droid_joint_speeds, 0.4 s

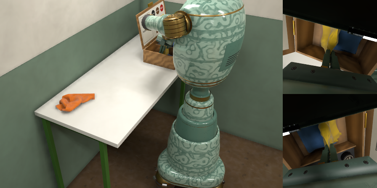R joints 54 49 -77 106 73 -82 -21, 450 -221 97, 25 7 -97, 93 24 26, 4. L joints 78 -18 -113 62 92 -83 40, 423 -129 98, 26 7 -96, -93 -25 -27, 4. Torso joints 421. Base. Camera -802 1359 1075, 57 -59 -57, -72 -69 0

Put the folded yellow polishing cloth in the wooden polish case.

[-0.04, 0.03, -0.01, 0.01, -0.02, 0.03, -0.01, 0.95, -0.04, -0.02, -0.02, -0.02, -0.01, 0.01, 0.01, 0.95, 0.000, 0.000, 0.000, 0.000]
